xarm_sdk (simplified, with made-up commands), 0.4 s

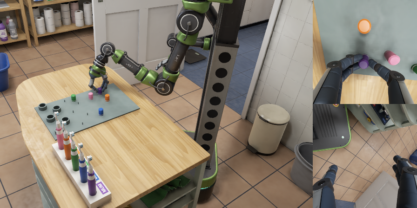R 184 -220 760, 37 0 -93, 93 0 37, 126, tips 0 -75 146, 12 74 147, -12 74 147. L 523 223 861, -4 -3 -100, 73 68 -5, 13, tips 0 15 145, 12 -14 146, -12 -16 147. Base. Camera 103 1579 1806, 6 -80 -59, -99 -12 6
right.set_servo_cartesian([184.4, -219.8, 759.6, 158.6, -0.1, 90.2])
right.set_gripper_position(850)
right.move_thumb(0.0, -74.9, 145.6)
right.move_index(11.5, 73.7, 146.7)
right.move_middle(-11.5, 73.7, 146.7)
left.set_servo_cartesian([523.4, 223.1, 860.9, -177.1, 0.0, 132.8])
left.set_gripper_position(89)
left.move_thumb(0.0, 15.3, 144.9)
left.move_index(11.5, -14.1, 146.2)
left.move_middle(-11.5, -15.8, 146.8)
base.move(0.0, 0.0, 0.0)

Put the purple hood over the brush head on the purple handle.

right.move_index(11.5, 73.6, 146.8)
right.move_middle(-11.5, 73.6, 146.8)
left.set_servo_cartesian([522.8, 223.8, 869.4, -177.1, 0.0, 132.8])
left.set_gripper_position(4)
left.move_thumb(0.0, 2.3, 139.9)
left.move_index(11.5, -3.2, 142.3)
left.move_middle(-11.5, -2.9, 141.8)
base.move(0.0, -0.1, 0.0)
